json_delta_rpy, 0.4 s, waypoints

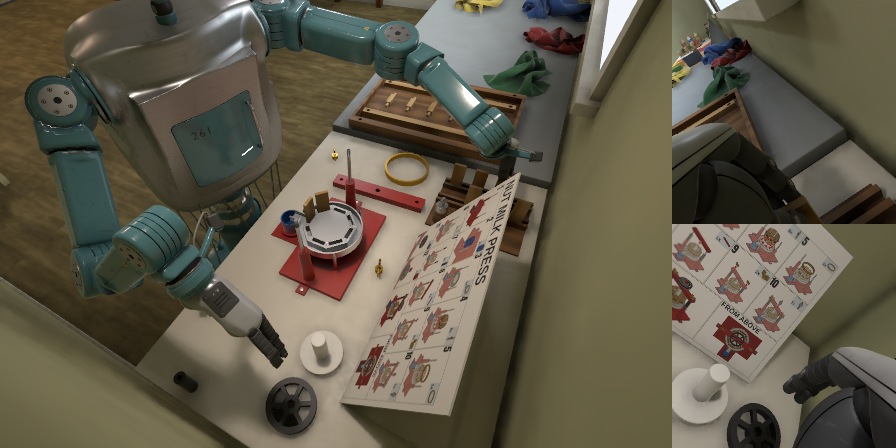R 587 -218 934, 0 0 -100, 98 17 0, 96, tips 15 -12 123, 21 105 125, 4 106 125. L 657 448 866, 23 8 -97, 32 -95 0, 3, tips 15 -38 125, 21 -55 126, 4 -57 125. Base. Camera 862 -243 1482, -49 39 -78, 68 73 -6

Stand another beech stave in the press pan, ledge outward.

{"right": {"position": {"x": -0.1, "y": 0.0, "z": 0.1}, "thumb": {"thumb_x": 0.0, "thumb_y": -0.1, "thumb_z": 0.0}, "index": {"index_x": 0.0, "index_y": 1.3, "index_z": -0.5}, "middle": {"middle_x": 0.2, "middle_y": 0.2, "middle_z": 0.1}}, "left": {"position": {"x": -10.5, "y": -21.8, "z": 97.3}, "rotation": {"roll": 0.5, "pitch": -0.1, "yaw": -11.8}, "grip": 0.00, "thumb": {"thumb_x": 1.4, "thumb_y": -14.7, "thumb_z": -4.8}, "index": {"index_x": -0.7, "index_y": 10.9, "index_z": -4.0}, "middle": {"middle_x": 0.2, "middle_y": 3.8, "middle_z": -1.8}}, "base": {"forward": -0.1, "left": 0.0, "turn_left": 0.0}}
